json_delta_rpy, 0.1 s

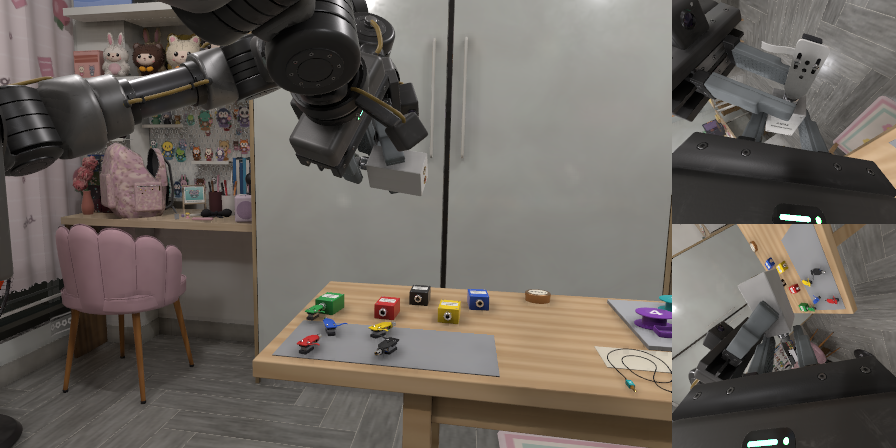R 558 226 328, 2 87 -50, -34 -46 -82, 27. L 598 225 319, 29 -64 -71, -1 74 -67, 40. Camera 674 -375 348, -23 96 -15, 97 23 0

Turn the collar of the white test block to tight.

{"right": {"position": {"x": 0.6, "y": 0.0, "z": 0.3}, "rotation": {"roll": -3.4, "pitch": 0.6, "yaw": 0.4}}, "left": {"grip": 0.00}}
